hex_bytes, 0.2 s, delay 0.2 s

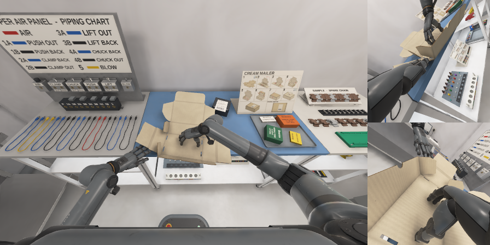R 39 637 393, -2 100 -2, -98 -1 20, 83, tips 18 -2 124, 28 96 125, 6 100 124, -17 97 121. L -253 646 264, 2 98 19, -58 17 -80, 27, tips 58 -103 74, 33 -142 96, 6 -151 104, -22 -144 97. Base. Head 0 49. Camera 1515, 0 75 66, 100 0 0

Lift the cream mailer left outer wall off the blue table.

8008008008008008002947EE7F78068008008008007E980C8008008008056C37FE7F18A89A1B2E8008008007FE80C80B8007F47EB800800800800800800800800
